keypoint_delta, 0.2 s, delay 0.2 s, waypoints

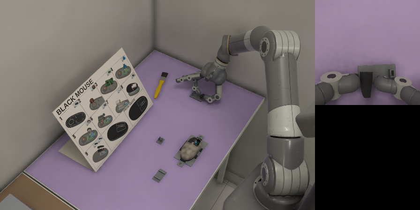R 202 1202 1157, -37 91 -17, -76 -20 62, 19, tips 0 -22 158, 30 124 157, 0 20 160, -30 123 159. Base. Camera 1220, 0 74 68, 100 0 0

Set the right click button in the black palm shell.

R500500500496500503503502498t500504500i500498501m500496500r500502498 B500500500
